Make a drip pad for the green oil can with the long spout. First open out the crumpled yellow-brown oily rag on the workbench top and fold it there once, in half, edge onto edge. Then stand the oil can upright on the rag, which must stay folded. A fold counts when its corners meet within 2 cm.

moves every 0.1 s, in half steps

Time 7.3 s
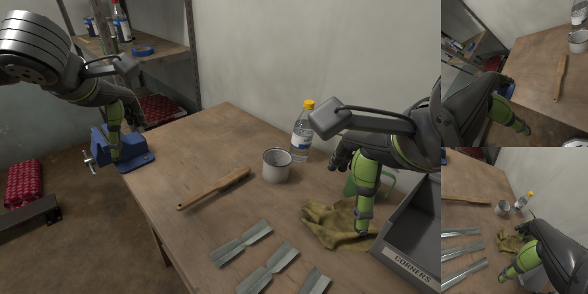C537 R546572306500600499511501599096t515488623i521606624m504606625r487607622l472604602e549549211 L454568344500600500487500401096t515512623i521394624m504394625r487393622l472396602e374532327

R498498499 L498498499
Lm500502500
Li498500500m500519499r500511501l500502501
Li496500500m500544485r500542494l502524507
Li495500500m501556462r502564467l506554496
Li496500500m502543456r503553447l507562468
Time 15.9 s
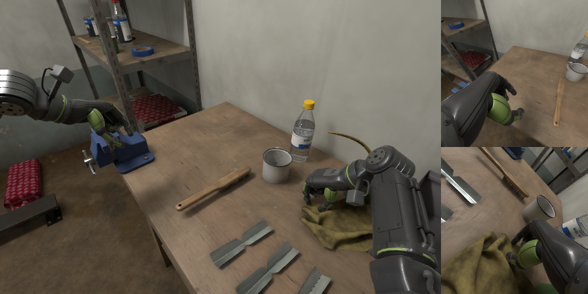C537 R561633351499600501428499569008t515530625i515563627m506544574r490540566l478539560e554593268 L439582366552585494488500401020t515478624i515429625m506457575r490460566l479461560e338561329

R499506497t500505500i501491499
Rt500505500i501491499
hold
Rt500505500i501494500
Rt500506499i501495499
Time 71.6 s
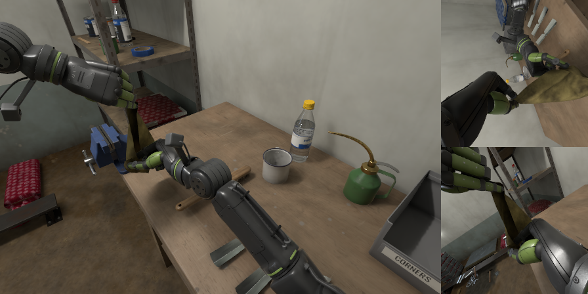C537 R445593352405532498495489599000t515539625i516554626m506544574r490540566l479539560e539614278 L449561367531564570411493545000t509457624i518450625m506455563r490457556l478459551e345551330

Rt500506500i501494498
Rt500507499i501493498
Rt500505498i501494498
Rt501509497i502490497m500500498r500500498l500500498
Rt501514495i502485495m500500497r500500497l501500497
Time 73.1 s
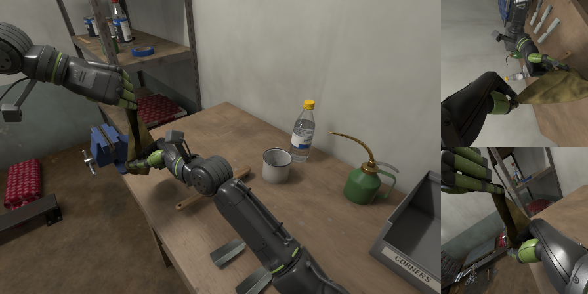C537 R447592352406535498494491599000t515538625i517551626m506544564r490540558l479541552e540613278 L449561368527567569408496540000t509457624i518450625m506455563r490457556l478459551e345551330

R516490505495502488500m500501498l500501499 L500506500483474493500
R518490506495502485500r500501499 L500508500482472492500
R518490506495502485500 L500508500481472493500
R517490507495502485500r500501499 L500508500481472493500
R517490507496500486500r500502499 L499508502482472492500
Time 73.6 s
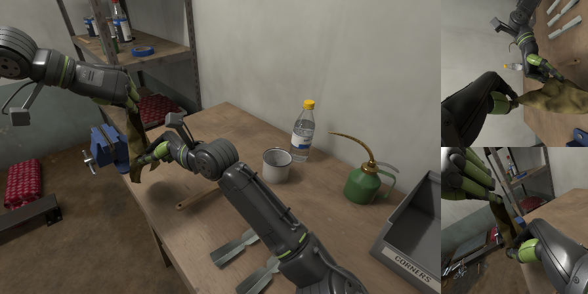C537 R452591354412547498495496600000t515538625i517551626m506545563r490542556l478542551e542607281 L449564368515577562401508515000t509457624i518450625m506455563r490457556l478459551e347549330

R518490506496500486500 L497508501482472492500
R518490506495502485500 L497508501482472494500t508478492e508486498
R518490506494502487500 L499508502482472494500
R516490505494502487500 L499506502482472492500
R518490506495502485500 L499508502482472492500
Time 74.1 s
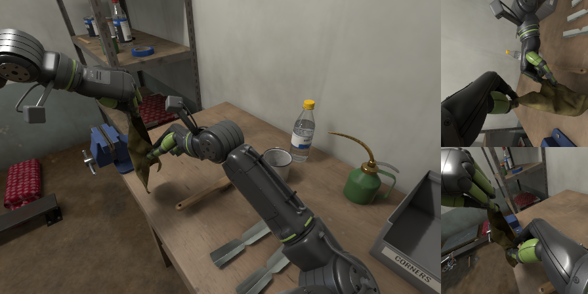C537 R457589356418557496497501600000t515538625i517552626m506545563r490543556l478542551e543601284 L449567369507586551402515487000t509456624i518450625m506455563r490457556l478459551e349546330

R517490507496502486500 L497508501481472493500
R515490506496502486500 L496508502481472493500
R516490505495502485500 L496508502481472493500
R516490505494502487500 L498508503482472492500
R516490505494502487500 L499508502483472493500
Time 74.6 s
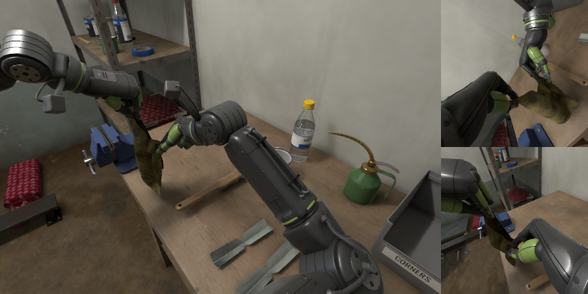C537 R462588359426567495499506600000t515538625i517552626m506545563r490543556l478542551e543595288 L448570369502593536410517459000t509456624i518450625m506455563r490457556l478459551e352546330

R515490506496502486500 L497508501482474494500
R515490506496502486500 L496508502481472493500e512492500
R518492506495502485500 L496508502481472493500
R518490506495502485500 L496508502482472492500
R515490506495502485500 L496508502482472492500
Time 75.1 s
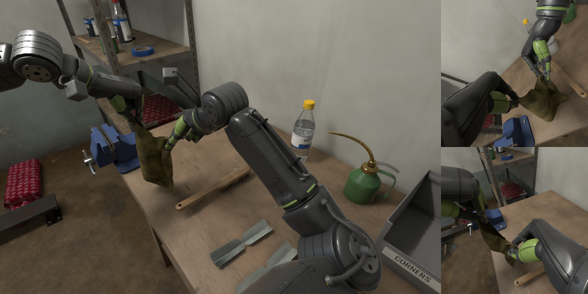C537 R468586361435576493502510599000t515538625i517552626m506545563r490543556l478542551e543590291 L448574370501598519425513435000t509457624i518450625m506455563r490457556l478459551e355544331

R515490506494502487500 L495508504482472494500
R515490506495500488500 L496510502482472494500
R516490505496500486500 L496510502482472492500
R516492505495502485500 L495508501482472492500
R515490506495502485500 L495508501481474493500
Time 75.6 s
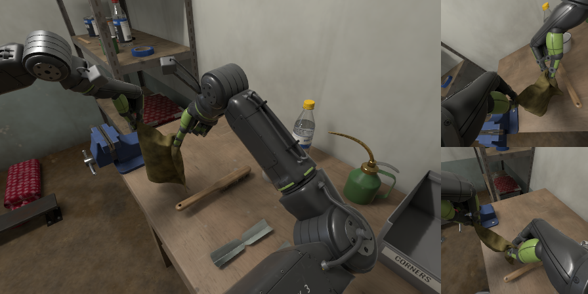C537 R473585363445583490504515599000t515538625i517552626m506545563r490543556l478542551e541584295 L448577370506600502445505416000t509457624i518450625m506455563r490457556l478459551e357545331

R515490506496502486500 L495510501481474493500
R515490506496502486500 L496510502481472493500
R515492506495502485500 L496508502483472493500e509498501
R515490506494502487500 L495508501483472493500
R516490505494502487500 L494508503481472493500
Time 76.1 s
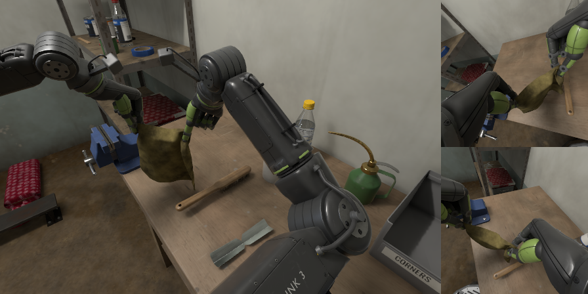C537 R478583365455588487508519598000t515538625i517552626m506545563r490543556l478542551e539579298 L447580371514598487468492405000t508457624i518450625m506455563r490457556l478459551e359545332

R516492505496502486500 L495510501481472493500
R513492505496502486500 L495510501485476494500
R511492504497502489500 L495508501487480495500
R508492502498500492500 L496506500489484496500
R504496500497500494500 L497502498492488498500
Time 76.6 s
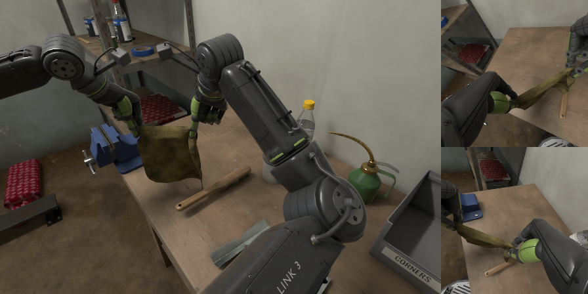C537 R482582367464592485511521597000t515538625i517552626m506545563r490543556l478542551e537575300 L447582371523595478486480403000t508457624i518451625m506455563r490457556l478459551e360547333

R500496500 L498500499
L498498499498498499500
L497498498
R499498497
hold
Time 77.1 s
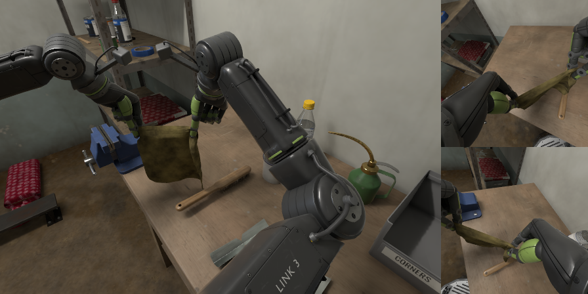C537 R482582367465592484511521597000t515538625i517552626m506545563r490543556l478542551e537575301 L447582371523594477488479403000t508457624i518451625m506455563r490457556l478459551e361547333

hold
hold
hold
hold
hold
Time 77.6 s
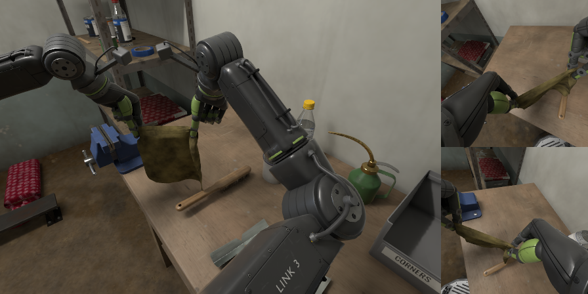C537 R482582367465592484511521597000t515538625i517552626m506545563r490543556l478542551e537575301 L447582371523594477488479403000t508457624i518451625m506455563r490457556l478459551e361547333

hold
hold
hold
hold
hold
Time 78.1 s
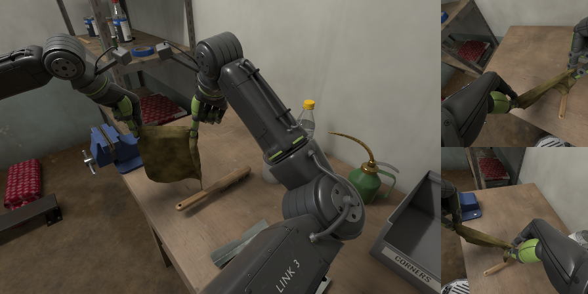C537 R482582367465592484511521597000t515538625i517552626m506545563r490543556l478542551e537575301 L447582371523594477488479403000t508457624i518451625m506455563r490457556l478459551e361547333

hold
hold
hold
hold
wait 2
R496520502 L499502502
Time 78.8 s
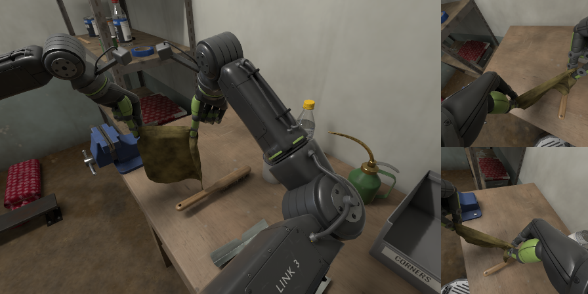C537 R482582367465592484511521597000t515538625i517552626m506545563r490543556l478542551e537575301 L447582371523594477488479403000t508457624i518451625m506455563r490457556l478459551e361547333

R497544510 L500506507
R501560526502502501500 L504516525503500499500
R503560546504502500500e494524503 L506522545
R506554564504500500500 L506530564504500500500
R509542575507500500500 L507536574507500500500
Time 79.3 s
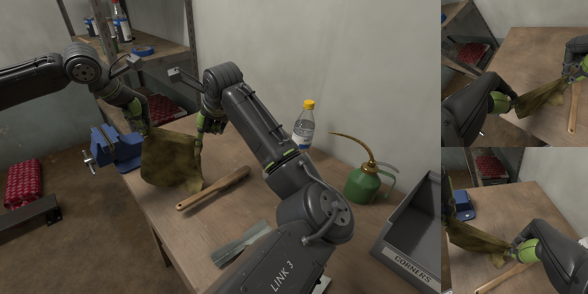C537 R483597379464592486512519598000t515538625i517552626m506545563r490543556l478542551e535581302 L449589383523595479488481402000t508457624i518451625m506455563r490457556l478459551e365551334

R510538573514500496500 L507544574513500498500e528528507
R509540568519500495500 L505550570519498495500e521528508
R509542563521500496500 L504554565524498495500
R508544561523502497500 L505558563524500495500
R509546559523502497500 L505562559521500496500
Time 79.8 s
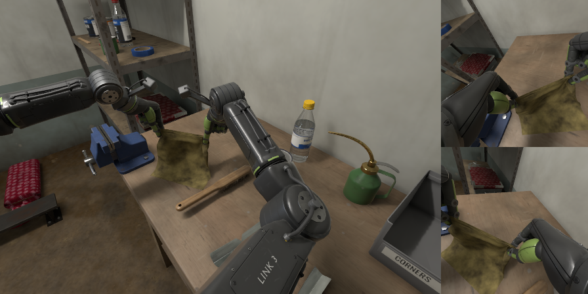C537 R486609398466594502512502599000t515538625i517552626m506545563r490543556l478542551e530586306 L451604402525597495488498401000t508456624i518451625m506455563r490457556l478459551e371560336

R509552556521500496500 L504568556520500498500
R508556553518500497500 L504572551518500497500
R506556548515500497500 L502574548515498497500
R507558544515502497500 L501576545515498497500e535548500
R506556541515502497500e472520511 L502574543514500496500e537548496
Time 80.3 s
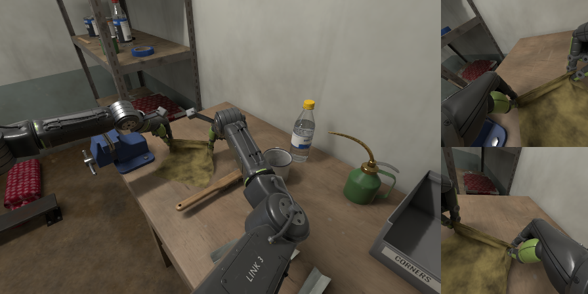C537 R488625412468594516512488599000t515538625i517551626m506545563r490543556l478542551e524594308 L452624417527596509488512402000t508456624i518451625m506455563r490457556l478459551e377572337

R506544534 L500556535511500497500
R503528527 L501536526
R500520519503500499500 L499524518
R502510513 L497514512
R500502504 L497506505
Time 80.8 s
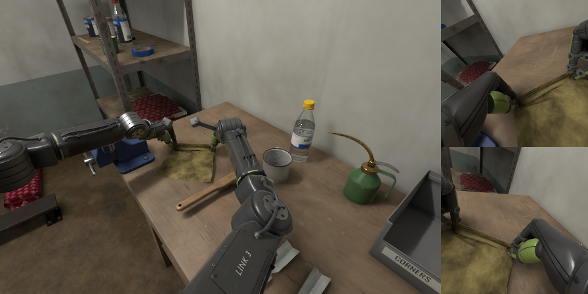C537 R489632419469593519512484598000t515538625i517551626m506545563r490543556l478542551e518596311 L453632423527595512488516402000t508456624i518452625m506455563r490457556l478459551e386580336

R500498500
hold
hold
R498496499t501516495i502487495
R497494501t500510496i501493497m500499503r500499502l501499501
R499494502t500498499i499506500m500498507r500499504l500499503
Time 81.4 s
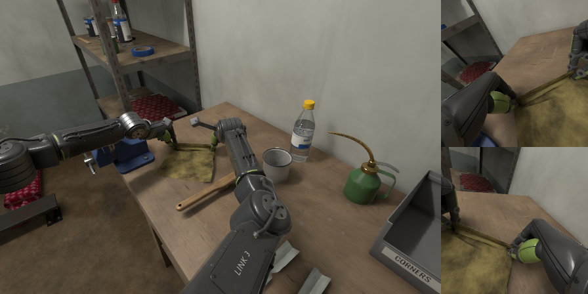C537 R489632419469593519512484598000t515537626i517551625m506545563r490543556l478542551e517595311 L453632423527595512488516402000t508456624i518452625m506455563r490457556l478459551e387580335

R500494500t500491499i499515500m500499507r500497507l500498504
R500492500t500490499i498518500m500500506r500498508l501498507
R497490501m500500506l501498505
R495486497i499506499m500500502l500499504
R495480492t500499500m500500502
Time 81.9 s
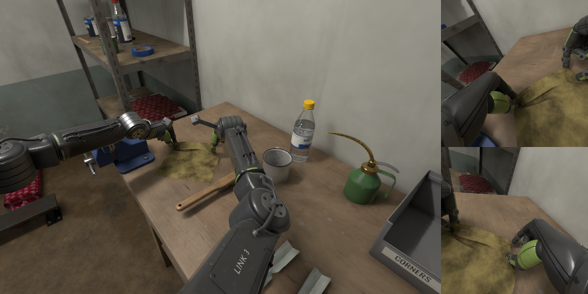C537 R489630419469593519512484598013t515527624i515567625m506543573r490540565l479539559e517595312 L453632423527595512488516402000t508456624i518452625m506455563r490457556l478459551e387580335

R495474485i500499500m500500501l500500501
R493472477
R491476469
R490482466
R490488473
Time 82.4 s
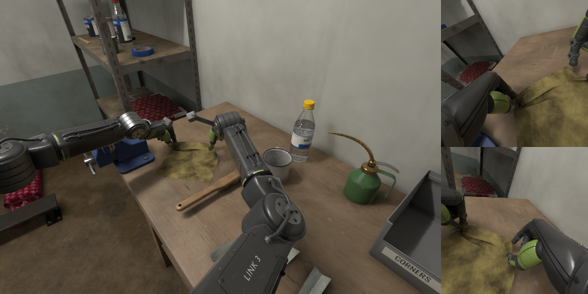C537 R487625413469593519512484598013t515527624i515567625m506543574r490540566l479539560e523595308 L453632423527595512488516402000t508456624i518452625m506455563r490457556l478459551e387580336

R492492482
R494494490
hold
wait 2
R497498498
R496498500t500505500i500496500
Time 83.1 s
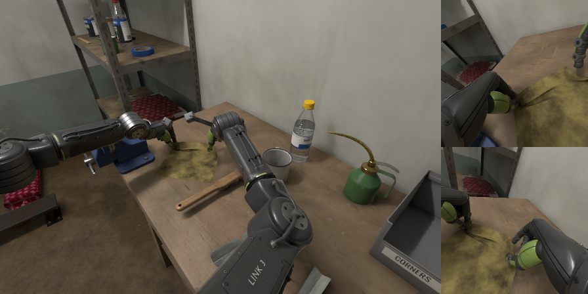C537 R487624411469593519512484598013t515527624i515567625m506543574r490540566l479539560e525595306 L453632423527595512488516402000t508456624i518452625m506455563r490457556l478459551e387580336

R491500504505494499500
R482500510511488497500t500505500i500496500
R474502517516480493500t500505500i501495500
R469502521519476491500t500504500
R469508521519476491500t500505500i501495500
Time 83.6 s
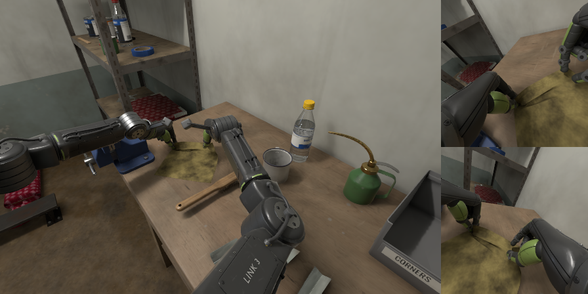C537 R481625415470592526495472596002t515535625i516560625m506543574r490540566l479539560e522597308 L453632423527595512488516402000t508456624i518452625m506455563r490457556l478459551e387580335

R474514520517478494500t500501500i500499500
R483526518511486497500t500506498i500494498m500500499r500500499l500500499
R496534514t500502499i500498499m499500500r500500501l500501500
R513526510t500506498i501495498m500500499r500500499l500500499
R529510506t500508498i501493498m500500497r500500497l501500497
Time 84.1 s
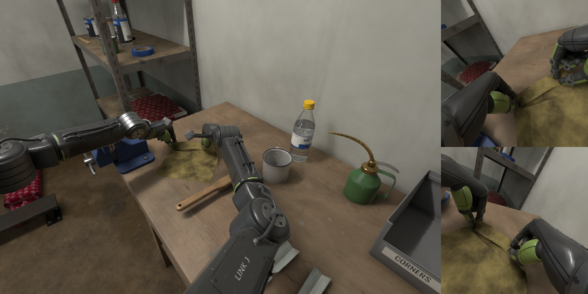C537 R481631420469591529487466593000t516540623i517554624m506543573r490540565l479539559e517599310 L453632423527595512488516402000t508456624i518452625m506455563r490457556l478459551e387580336

R536500503t500509497i501492497r500500497l501500497
R538498499i501494498m500500497r500500497
R537498501t500495502i500503502m500500503r500500503l500500503
R536498503t500499501i499502501m500500503r500500503l500500503
R530498501t500504499i500497499m500500501r500501501l500500501
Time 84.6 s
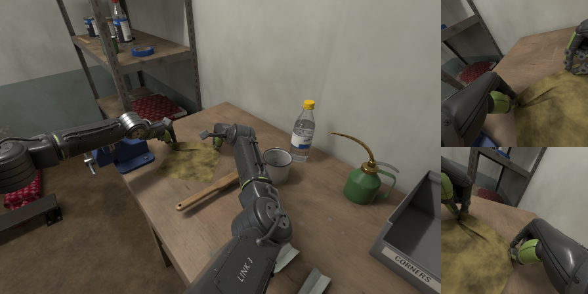C537 R491632421469591529487466593000t515540624i516555625m506543573r490540565l479539559e518599310 L453632423527595512488516402000t508456624i518452625m506455563r490457556l478459551e387580336

R525498501t500498501i499501501m500500501r500500501l500500501
R521498501m500500501
R513498501t500496501
hold
hold
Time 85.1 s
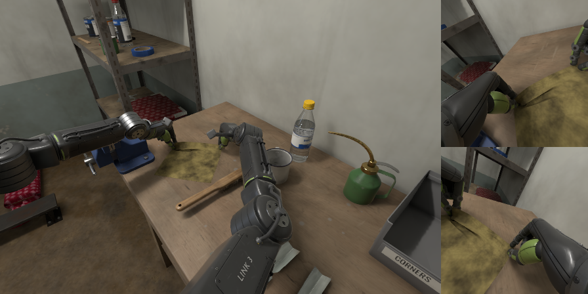C537 R495632422469591529487466593000t515537624i516556626m506543574r490540566l479539560e517598310 L453632423527595512488516402000t508456624i518452625m506455563r490457556l478459551e387580336

hold
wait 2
L497502498i503519491
R499496497 L497500498t508488496i501510495m500500502r500501502l500501501
L497498498t507506500i498493500m500501506r500502506l501501503
L496498500t507519500i497479501m500503508r500501506l501502507
